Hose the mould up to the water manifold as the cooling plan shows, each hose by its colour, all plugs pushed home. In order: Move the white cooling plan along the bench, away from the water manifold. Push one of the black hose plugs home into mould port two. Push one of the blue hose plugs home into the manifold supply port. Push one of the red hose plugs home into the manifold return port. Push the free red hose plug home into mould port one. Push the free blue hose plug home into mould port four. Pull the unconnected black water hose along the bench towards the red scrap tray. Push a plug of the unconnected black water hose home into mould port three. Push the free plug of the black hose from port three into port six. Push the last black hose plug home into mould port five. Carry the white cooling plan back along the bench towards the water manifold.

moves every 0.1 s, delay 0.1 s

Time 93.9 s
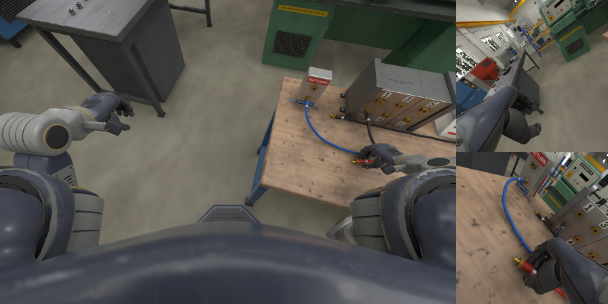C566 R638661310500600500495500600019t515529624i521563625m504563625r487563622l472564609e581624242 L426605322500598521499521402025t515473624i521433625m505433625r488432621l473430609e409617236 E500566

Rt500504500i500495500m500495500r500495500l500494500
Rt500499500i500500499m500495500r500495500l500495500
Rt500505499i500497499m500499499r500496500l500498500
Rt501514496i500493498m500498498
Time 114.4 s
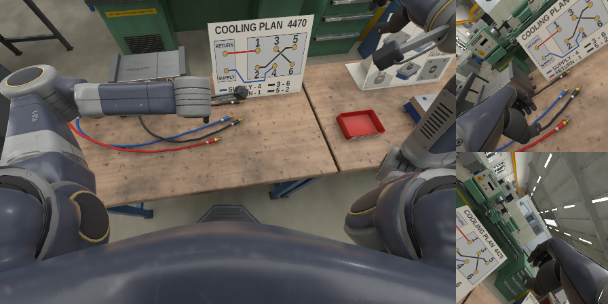C566 R577552347520575563472443577026t515527624i521567625m504568626r488568621l472570609e607596277 L482614332500600500520500402025t515473624i521433625m505433625r488432621l473430609e409567309 E500566

R511530493486503507500e522488467
R512530491487504508500e517489467
R513529490488505508500e514490468
R513527489488505508500e512491470
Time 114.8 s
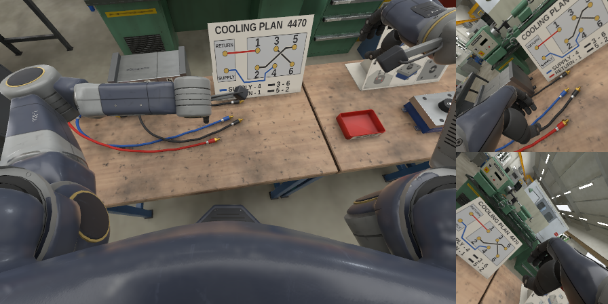C566 R582566344514588545482457589026t515527624i521567625m504568626r488568621l472570609e616591262 L482614332500600500520500402025t515473624i521433625m505433625r488432621l473430609e409567309 E500566

R512525489489505508500e509490474
R511522489491506507500e507491477
R509519489492505506500e505493480
R507515490493504505500e503495485
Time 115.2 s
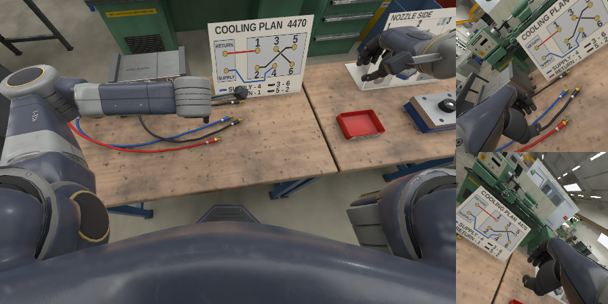C566 R587578339506595530494471595026t515527624i521567625m504568626r488568621l472570609e620587250 L482614332500600500520500402025t515473624i521433625m505433625r488432621l473430609e409567309 E500566

R505511492495504504500e502495488
R504507494497503503500e502496491
R502504496498501502500e501497496
hold
